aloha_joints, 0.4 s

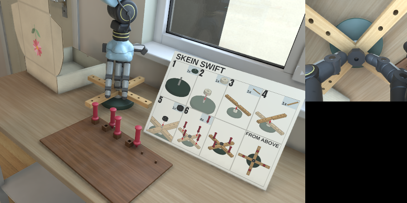R joints -35 49 -23 95 26 42 121, 734 231 88, 0 0 -100, -52 -85 0, 34, tips 0 -29 176, 30 95 176, 0 28 178, -30 97 176. Torso joints 505. Camera 295 -597 560, 52 69 -50, 83 -54 11
[-0.612, 0.854, -0.403, 1.657, 0.459, 0.729, 2.108, 0.22, 0.000, -0.029, 0.176, 0.030, 0.095, 0.176, 0.000, 0.028, 0.178, -0.030, 0.097, 0.176, 0.505]

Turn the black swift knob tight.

[-0.617, 0.811, -0.419, 1.669, 0.443, 0.759, 2.108, 0.27, 0.000, -0.033, 0.175, 0.030, 0.096, 0.176, 0.000, 0.031, 0.178, -0.030, 0.098, 0.175, 0.505]
